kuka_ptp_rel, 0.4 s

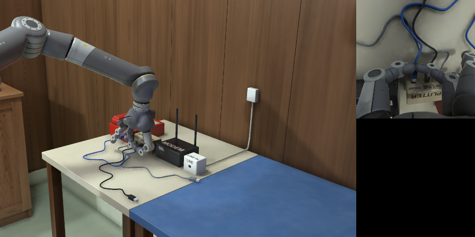R joints -30 74 -58 77 -82 -82 78, 725 12 806, 4 16 -99, 9 98 17, 0, tips 0 -12 158, 30 109 169, 0 8 160, -30 102 172. Torso joints 763. Base. Camera -274 -1014 1409, 73 61 -31, 65 -76 3

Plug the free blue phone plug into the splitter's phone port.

PTP_REL {A1 1.60, A2 0.75, A3 0.41, A4 -3.30, A5 -0.54, A6 -0.87, A7 1.05}
SET_index({index_x 0.0, index_y -7.3, index_z 4.0})
SET_middle({middle_x 0.0, middle_y -1.0, middle_z 0.0})
SET_ring({ring_x 0.0, ring_y -4.6, ring_z 2.7})
